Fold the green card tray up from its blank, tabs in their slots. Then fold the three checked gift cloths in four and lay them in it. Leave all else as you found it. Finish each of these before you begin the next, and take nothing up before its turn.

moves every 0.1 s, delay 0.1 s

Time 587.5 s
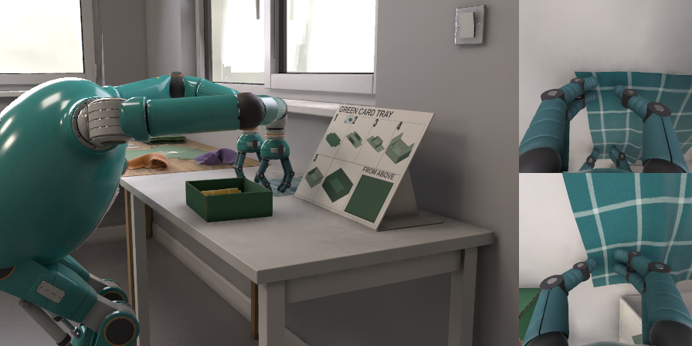C510 R510592690501600500593499538022t500480645i512520646m488519646e493531618 L491594728500600500591500541022t500521645i512482646m488481646e429519767

R459502494499504501500t500498501m500501500 L465502498500503501500i500497501
R459502495499504501500 L466503498500503501500
R461502495500503501500 L468503499500503500500
R465502495500503501500 L471502499500503500500m500497501
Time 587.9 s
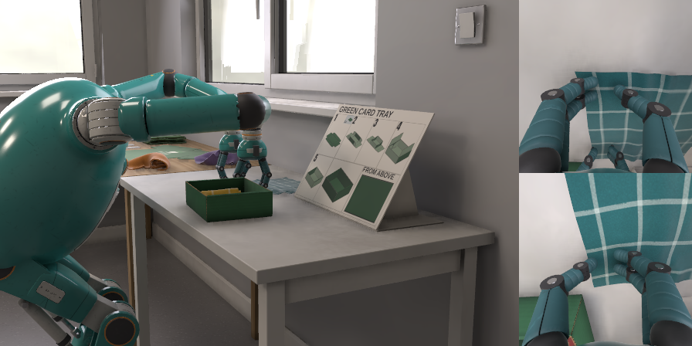C510 R493592688501600500594499533023t500480645i512520646m488520646e493531614 L477594727500600500593500536022t500521645i512482646m488481646e421517774

R470502496500503501500 L475502499500503501500i500496501
R476502497m500499500 L480502499
R483502498 L486502499500501501500m500497501
R489502499499501501500 L491502500
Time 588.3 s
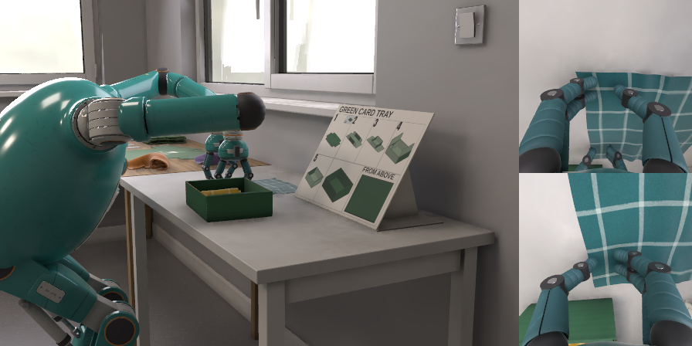C510 R481592687501600500596499529023t500480645i512520646m488520646e493531613 L467594726500600500595500533023t500521645i512481646m488481646e416516778

R495502499 Lm500497501
Rt500498501 Li500497501m500497501
R499502499500500500500 L499502500
Lm500497501
